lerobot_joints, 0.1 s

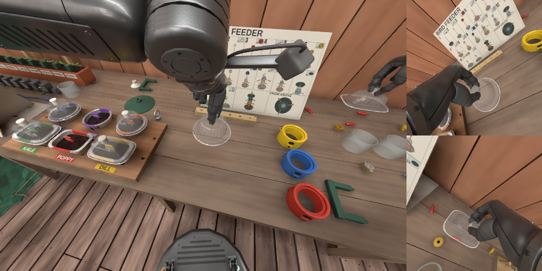R joints 116 73 -80 66 80 -77 7, 552 -606 145, 0 0 -100, 96 -26 0, 8, tips 15 36 124, 24 57 125, 6 61 125, -10 42 56, -22 42 51. L joints 140 18 -95 113 90 -76 83, 420 -44 169, 0 0 -100, -96 27 0, 10, tips 15 -34 124, 23 -59 125, 6 -59 125, -10 -42 56, -22 -42 51. Torso joints 162. Base. Camera 175 -7 395, 63 -3 -77, -4 -100 1
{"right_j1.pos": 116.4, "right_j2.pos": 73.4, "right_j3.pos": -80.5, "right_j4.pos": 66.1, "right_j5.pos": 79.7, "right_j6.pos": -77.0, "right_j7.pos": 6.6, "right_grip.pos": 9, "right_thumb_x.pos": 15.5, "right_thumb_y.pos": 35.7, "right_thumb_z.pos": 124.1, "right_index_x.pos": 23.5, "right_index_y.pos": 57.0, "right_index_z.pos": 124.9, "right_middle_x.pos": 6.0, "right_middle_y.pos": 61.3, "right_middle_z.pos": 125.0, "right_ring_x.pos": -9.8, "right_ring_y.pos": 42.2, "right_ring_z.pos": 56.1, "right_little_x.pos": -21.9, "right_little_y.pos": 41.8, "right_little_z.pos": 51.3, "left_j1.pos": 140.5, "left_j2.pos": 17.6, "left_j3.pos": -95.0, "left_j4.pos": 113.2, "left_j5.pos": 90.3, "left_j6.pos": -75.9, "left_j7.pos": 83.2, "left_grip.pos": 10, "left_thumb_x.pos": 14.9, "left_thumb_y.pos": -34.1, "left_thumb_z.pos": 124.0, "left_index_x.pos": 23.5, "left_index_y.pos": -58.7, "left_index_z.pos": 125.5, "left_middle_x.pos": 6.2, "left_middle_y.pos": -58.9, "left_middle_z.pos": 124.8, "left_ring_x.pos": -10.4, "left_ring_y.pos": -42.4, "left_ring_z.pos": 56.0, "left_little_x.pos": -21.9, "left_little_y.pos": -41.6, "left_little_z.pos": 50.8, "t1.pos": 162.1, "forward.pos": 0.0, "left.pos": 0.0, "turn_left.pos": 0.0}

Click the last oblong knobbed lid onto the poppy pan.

{"right_j1.pos": 116.4, "right_j2.pos": 73.4, "right_j3.pos": -80.5, "right_j4.pos": 66.3, "right_j5.pos": 79.6, "right_j6.pos": -77.0, "right_j7.pos": 6.8, "right_grip.pos": 0, "right_thumb_x.pos": 17.1, "right_thumb_y.pos": 57.4, "right_thumb_z.pos": 115.7, "right_index_x.pos": 21.7, "right_index_y.pos": 48.2, "right_index_z.pos": 121.0, "right_middle_x.pos": 5.7, "right_middle_y.pos": 50.3, "right_middle_z.pos": 120.1, "right_ring_x.pos": -9.8, "right_ring_y.pos": 42.3, "right_ring_z.pos": 55.7, "right_little_x.pos": -21.4, "right_little_y.pos": 41.4, "right_little_z.pos": 51.7, "left_j1.pos": 140.5, "left_j2.pos": 17.8, "left_j3.pos": -95.0, "left_j4.pos": 113.4, "left_j5.pos": 90.3, "left_j6.pos": -75.8, "left_j7.pos": 83.1, "left_grip.pos": 0, "left_thumb_x.pos": 17.1, "left_thumb_y.pos": -54.1, "left_thumb_z.pos": 115.9, "left_index_x.pos": 21.4, "left_index_y.pos": -47.2, "left_index_z.pos": 121.5, "left_middle_x.pos": 5.5, "left_middle_y.pos": -50.2, "left_middle_z.pos": 120.6, "left_ring_x.pos": -10.6, "left_ring_y.pos": -42.6, "left_ring_z.pos": 55.8, "left_little_x.pos": -21.2, "left_little_y.pos": -40.8, "left_little_z.pos": 51.2, "t1.pos": 162.1, "forward.pos": 0.0, "left.pos": 2.5, "turn_left.pos": -0.1}
